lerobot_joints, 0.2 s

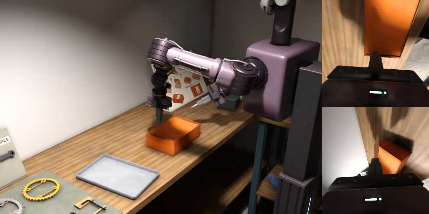R joints 74 63 -111 126 2 -32 1, 486 -75 1018, 67 50 -54, -57 -12 -82, 0. L joints 107 30 -126 90 -63 15 70, 526 177 995, 0 0 -100, -98 -18 0, 0. Torso joints 829. Base. Camera -602 1311 1770, 64 -65 -41, -71 -70 1
{"right_j1.pos": 74.4, "right_j2.pos": 62.7, "right_j3.pos": -111.5, "right_j4.pos": 126.3, "right_j5.pos": 1.8, "right_j6.pos": -31.6, "right_j7.pos": 1.1, "right_grip.pos": 0, "left_j1.pos": 107.2, "left_j2.pos": 29.7, "left_j3.pos": -125.6, "left_j4.pos": 90.1, "left_j5.pos": -63.1, "left_j6.pos": 14.7, "left_j7.pos": 69.5, "left_grip.pos": 0, "t1.pos": 828.7, "forward.pos": 0.0, "left.pos": 0.0, "turn_left.pos": 0.0}

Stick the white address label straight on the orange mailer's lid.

{"right_j1.pos": 73.8, "right_j2.pos": 52.4, "right_j3.pos": -111.2, "right_j4.pos": 124.4, "right_j5.pos": 3.1, "right_j6.pos": -40.2, "right_j7.pos": 3.7, "right_grip.pos": 0, "left_j1.pos": 107.2, "left_j2.pos": 29.8, "left_j3.pos": -125.6, "left_j4.pos": 90.2, "left_j5.pos": -63.0, "left_j6.pos": 14.7, "left_j7.pos": 69.5, "left_grip.pos": 0, "t1.pos": 828.9, "forward.pos": 0.0, "left.pos": 0.1, "turn_left.pos": 0.0}
